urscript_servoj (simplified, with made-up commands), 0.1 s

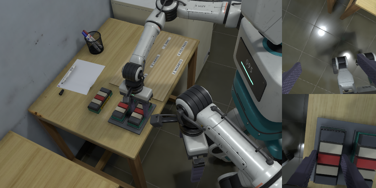R joints 94 27 -110 85 -85 73 1, 512 -139 47, 0 0 -100, 82 -58 0, 55. L joints 127 49 -100 110 118 -98 61, 385 214 300, 0 0 -100, 0 -100 0, 128. Torso joints 305. Base. Camera 493 542 1036, 0 -62 -79, -99 13 -10
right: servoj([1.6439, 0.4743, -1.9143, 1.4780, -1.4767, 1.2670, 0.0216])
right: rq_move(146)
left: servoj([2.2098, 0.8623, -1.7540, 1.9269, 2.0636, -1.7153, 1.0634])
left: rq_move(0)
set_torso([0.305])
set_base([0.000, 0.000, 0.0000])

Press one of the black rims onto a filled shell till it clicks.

right: servoj([1.6411, 0.4734, -1.9153, 1.4771, -1.4790, 1.2642, 0.0220])
right: rq_move(116)
left: servoj([2.2093, 0.8632, -1.7543, 1.9282, 2.0631, -1.7147, 1.0637])
set_base([0.000, 0.000, 0.0001])
